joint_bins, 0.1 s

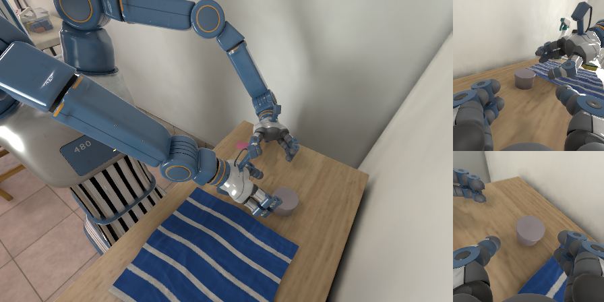R joints -15 80 4 69 146 13 -103, 654 175 85, 58 58 -57, 77 -62 16, 77, tips 0 -51 116, 15 49 118, -15 49 118. L joints 45 77 8 59 72 70 -48, 604 313 71, 67 -74 -8, -72 -67 17, 75, tips 0 50 116, 15 -48 118, -15 -48 118. Torso joints 254. Camera 785 -110 538, -45 52 -73, 76 65 0

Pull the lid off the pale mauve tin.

128 130 129 124 126 126 129 174 128 128 128 128 128 128 128 128 128 127 131 128 124 128 129 130 168 128 128 128 128 128 128 128 128 128 128
